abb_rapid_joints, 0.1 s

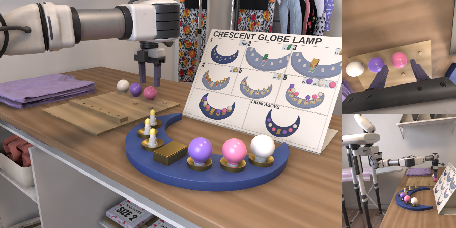R joints 21 92 -91 75 -88 89 53, 827 178 77, -1 0 -100, 3 -100 0, 60. Torso joints 614. Base. Camera 72 -578 337, 71 61 -34, 66 -75 1
MoveAbsJ [20.6,91.7,-91.3,74.9,-87.8,89.4,52.7], vmax, fine, tool0;
g_MoveTo 60.4;
Set_torso [613.9];
Set_base [0.0,0.0,0.0];

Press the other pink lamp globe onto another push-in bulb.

Set_base [0.1,-0.1,0.0];
